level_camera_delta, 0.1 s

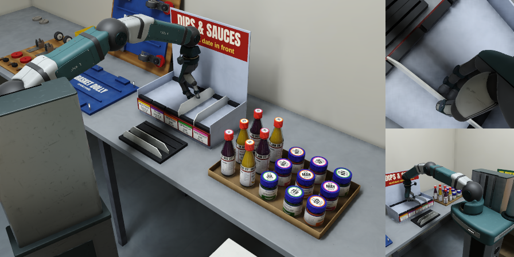R -12 848 1397, 43 80 -42, -58 60 55, 9, tips 15 35 124, 24 59 125, 6 59 125. Base. Camera 963, -2 58 81, 100 3 0

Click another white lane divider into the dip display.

R504500497500500500501t500500500i500501500m500500500 B500500500
